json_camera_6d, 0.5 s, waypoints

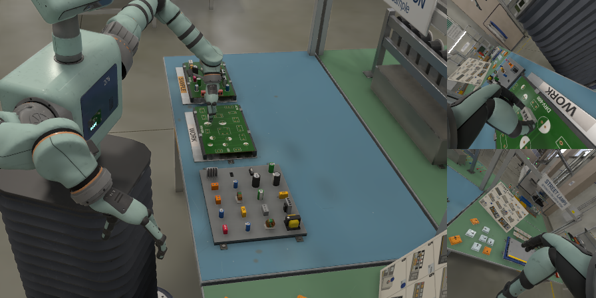R -148 153 817, -4 80 60, 96 19 -19, 81, tips 13 -10 103, 18 89 104, 3 90 105. L -48 -120 1788, -4 80 60, -16 -59 79, 14, tips 13 -21 104, 13 -59 105, 5 -37 55. Base. Camera 1040, 4 -80 -60
{"right": {"position": [-0.148, 0.153, 0.817], "rotation": [0.269, -0.569, 0.777, 0.962, 0.193, -0.192], "gripper": 0.081, "thumb": [0.013, -0.010, 0.103], "index": [0.018, 0.089, 0.104], "middle": [0.003, 0.090, 0.105]}, "left": {"position": [-0.048, -0.120, 1.788], "rotation": [-0.986, 0.063, -0.153, -0.161, -0.594, 0.788], "gripper": 0.014, "thumb": [0.013, -0.021, 0.104], "index": [0.013, -0.059, 0.105], "middle": [0.005, -0.037, 0.055]}, "base": [0.000, 0.000, 0.000]}

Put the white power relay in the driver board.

{"right": {"position": [-0.149, 0.152, 0.818], "rotation": [0.270, -0.570, 0.776, 0.962, 0.193, -0.192], "gripper": 0.081, "thumb": [0.013, -0.010, 0.103], "index": [0.018, 0.089, 0.104], "middle": [0.003, 0.090, 0.105]}, "left": {"position": [-0.079, -0.174, 1.869], "rotation": [-0.986, 0.063, -0.155, -0.162, -0.598, 0.785], "gripper": 0.000, "thumb": [0.013, -0.026, 0.103], "index": [0.014, -0.053, 0.104], "middle": [0.005, -0.037, 0.055]}, "base": [0.000, 0.000, 0.000]}
